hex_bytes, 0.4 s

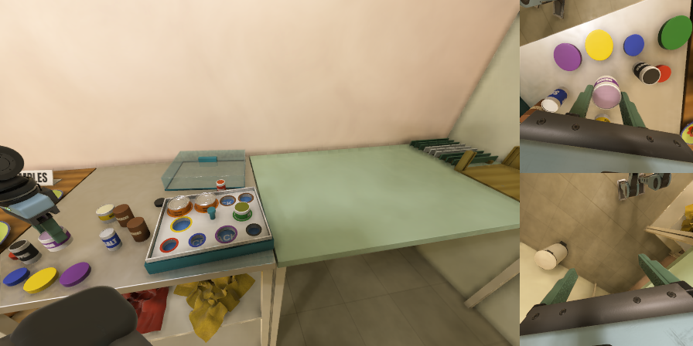R 423 116 -92, 0 100 0, -87 0 49, 110. L -521 377 311, 0 100 0, -94 0 34, 47. Base. Head 30 32. Camera 454, 0 53 85, 100 0 0

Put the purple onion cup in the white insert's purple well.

80080080080080080000066A4726237FE8007C097C800800800800800
